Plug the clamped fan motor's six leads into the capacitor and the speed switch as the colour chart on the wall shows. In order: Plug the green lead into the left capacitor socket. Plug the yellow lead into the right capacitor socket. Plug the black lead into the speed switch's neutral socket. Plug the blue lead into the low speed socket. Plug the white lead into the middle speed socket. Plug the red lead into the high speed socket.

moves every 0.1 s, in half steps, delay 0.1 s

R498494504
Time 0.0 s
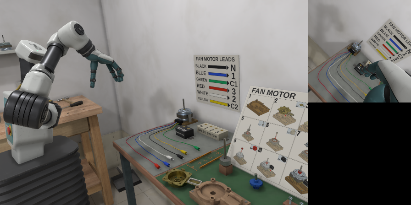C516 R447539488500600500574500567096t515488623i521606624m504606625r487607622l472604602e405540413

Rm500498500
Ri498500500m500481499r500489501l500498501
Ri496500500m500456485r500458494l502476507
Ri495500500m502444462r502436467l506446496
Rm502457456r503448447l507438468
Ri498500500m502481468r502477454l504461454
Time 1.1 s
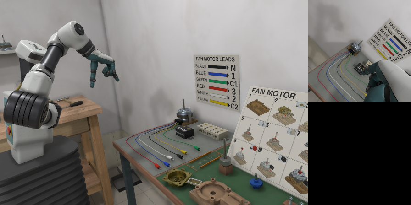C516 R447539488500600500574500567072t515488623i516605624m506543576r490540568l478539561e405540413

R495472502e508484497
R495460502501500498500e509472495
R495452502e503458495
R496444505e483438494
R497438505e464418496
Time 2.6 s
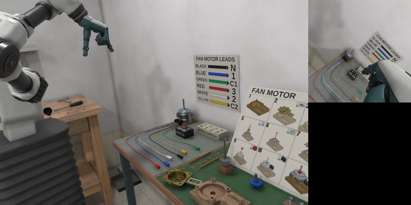C516 R446507487501600501574499567072t515488623i516605624m506544574r490540566l479539560e394500410

R499454506e506458496
R501456507e511462496
R502454505e508460497
R501456507e508462497
R499456506e508460497
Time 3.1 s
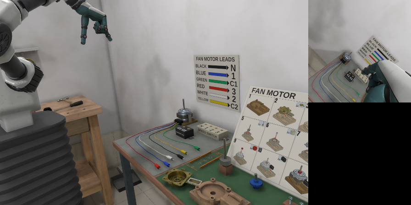C516 R446496488501600501574499567072t515488623i516605624m506544574r490540566l479539560e393487410

R499458506e513466495
R500458504e515468496
R502458505499500502500e514468498
R501456507e510462498
R501458507e517468497
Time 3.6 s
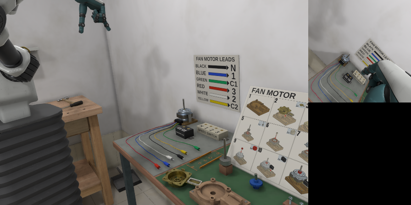C516 R446487488500600500574499567072t515488623i516605624m506544574r490540566l479539560e392475409

R499464506e532488493
R499474506e544506492
R501484507e533510496
hold
hold
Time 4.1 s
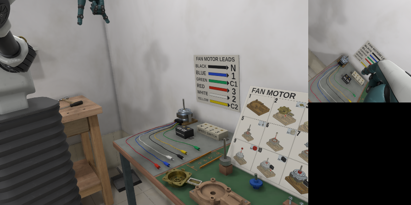C516 R446480488500600501574500567072t515488623i516605624m506544574r490540566l479539560e397470408

hold
hold
hold
hold
R504496506498502499500
R510500507497504501500
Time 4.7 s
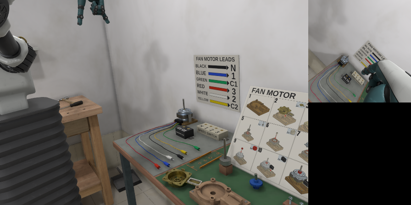C516 R446480488500600500574500567072t515488623i516605624m506544574r490540566l479539560e396470408

R516504508496508500500
R521508508496510500500
R527510508493514501500
R533514509493516501500
R538518509489518499500
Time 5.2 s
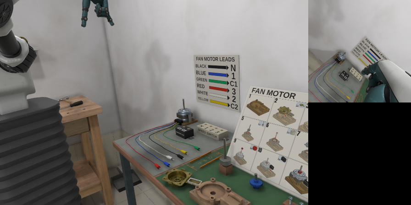C516 R450482488500600498578502562072t515488623i516605624m506544574r490540566l479539560e398468410

R540524510490520498500
R545526508488522497500
R549530510488524497500
R551534509487524494500
R552538511486524493500
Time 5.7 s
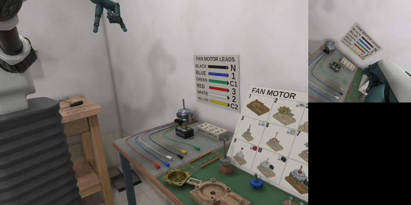C516 R462490489499599488589507545072t515488623i516605624m506544574r490540566l479539560e404463415

R552542511486524491500
R552544511485524489500
R549550512486522487500
R549552512484518486500
R547556513487516485500
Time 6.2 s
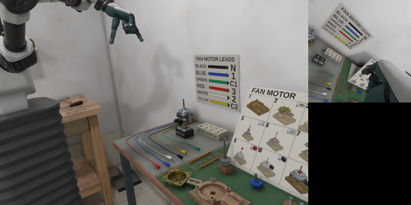C516 R476502490503597475597504525072t515488623i516605624m506544574r490540566l479539560e413460423

R543558516488514483500
R539562516488512483500
R533564518488510483500
R528566520491506482500
R523568522494502484500
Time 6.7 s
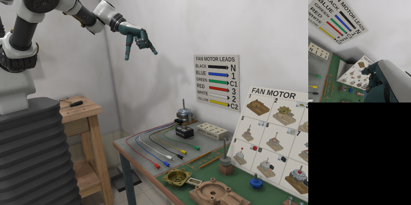C516 R487518492512592464599492513072t515488623i516605624m506544574r490540566l479539560e424460433

R517570519496500485500
R511570519496498485500
R504570520498496486500
R499570521500494487500
R494570522502494490500
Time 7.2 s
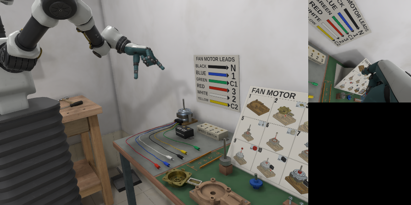C516 R492535496523589460597481513072t515488623i516605624m506544574r490540566l479539560e434465441

R490566522503492493500
R484564519503492493500
R482560516504492495500
R480554515504492495500
R478550514505490498500
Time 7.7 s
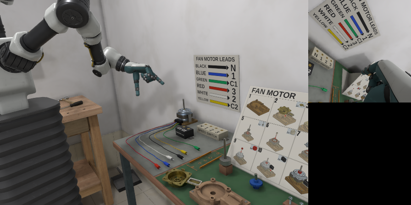C516 R490555501533587463594473519072t515488623i516605624m506544574r490540566l479539560e441472448

R477544511505492498500
R478540509504494500500
R480532508504494500500
R483526508504494500500
R485518504504496502500
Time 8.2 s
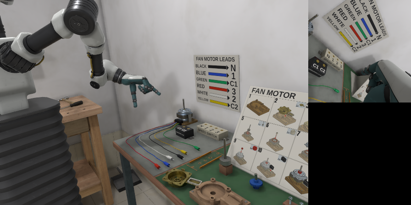C516 R485566504536588469592470524072t515488623i516605624m506544574r490540566l479539560e445478451

R489512504502498501500
R494504504
hold
hold
hold
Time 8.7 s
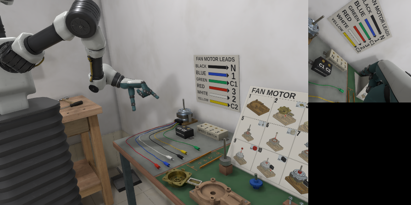C516 R483570505536589472592470525072t515488623i516605624m506544574r490540566l479539560e446480452

hold
R495494502
hold
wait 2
R508484493501500498500t500508501i499493501
R518470482503500495500t500512501i499489501
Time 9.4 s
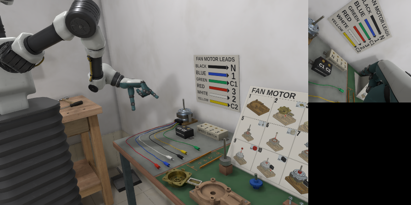C516 R483569505536589472592470525072t515488623i516605624m506544574r490540566l479539560e445479452

R525462465502500490500t500514501i500487501
R529460456502502490500t500512500i500487500
R529466454502502490500t500513500i500487500
R523472456501502489500t500513500i500487500
R517482459500504491500t500513500i500487500
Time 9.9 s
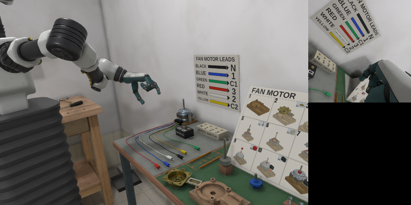C516 R491561495542587473590463523041t515508624i515584625m506544574r490540566l479539560e437495430

R512490466499504493500t500511500i500488500
R508496473499504493500t500509500i500488500
R502504481500504496500t500508500i500490500e435668502
R495512491499504497500t500509500i500495500e441644521
R492518498500504500500t500503500i500496500
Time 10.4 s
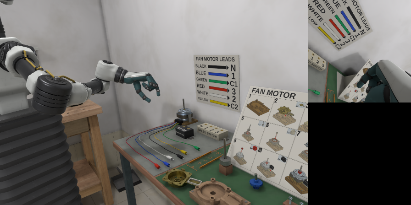C516 R493560487545585472589459520017t515523624i515567625m506544574r490540566l479539560e421532420

R489522508499502502500t500504500
R486522520498502504500t500502499i500496499
R481524535499500506500t501511497i502489497m500500498r500501498l500500498
R478524547498498508500t500503499i500497499m501500500r500501500l500500499
R475522557498494510500t501508498i501493498m500500498r500500498l500500498
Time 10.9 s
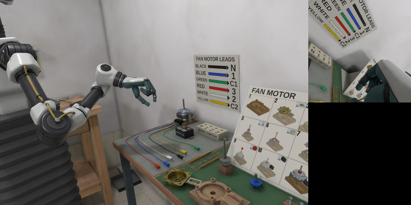C516 R490565490542586471591462519004t516532623i516559624m506544573r490540565l479539559e408564436

R472518564497492512500t499494502i498506502m500500501r500500501l500500501
R473512562499492511500t500501500i500499500m499500500r500499500l501500500
R476506555500492509500t499495502i499506502m500500502r500500501l500500501
R486500533m500500501
hold
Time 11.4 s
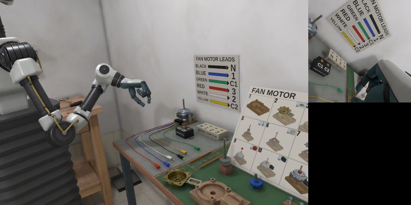C516 R483569505536589472592470525006t515531624i516561625m506543574r490540565l479539559e398581467

Rt500499500
R498498499
hold
hold
B501496500
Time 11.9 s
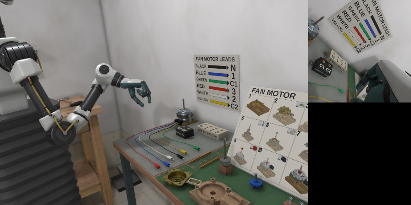C516 R483570505536589472592470525009t515529624i515564626m506544574r490540566l478539559e398582470

B504486499
B507472499
B511460498
B513453498
B513452497
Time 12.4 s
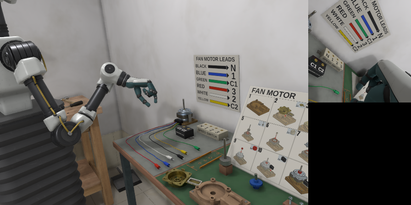C516 R490569500537589472592470525009t515529624i515564626m506544574r490540566l478539559e406582463

B512456498
B509467499
B505482499
hold
hold
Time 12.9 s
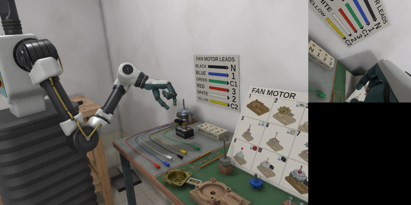C516 R510570486536589472592471524009t515529624i515564626m506544574r490540566l478539559e422582454

hold
hold
hold
hold
hold
